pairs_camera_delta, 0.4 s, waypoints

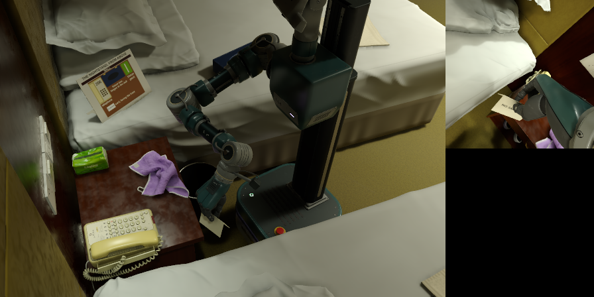R -28 209 1275, 1 70 72, -76 47 -45, 0, tips 15 37 124, 18 55 126, 6 45 63, -10 43 56, -22 41 51. Base. Camera 1212, -1 -69 -72

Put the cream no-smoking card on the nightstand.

position x=-75 y=-29 z=+34 rotation rx=+0.3 ry=+11.6 rz=+12.3 thumb thumb_x=+4 thumb_y=+15 thumb_z=-5 index index_x=+2 index_y=-15 index_z=-6 middle middle_x=+0 middle_y=-1 middle_z=+1 ring ring_x=+0 ring_y=+0 ring_z=+0 little little_x=+1 little_y=-1 little_z=+1 | base forward=+0 left=+0 turn_left=+0.0
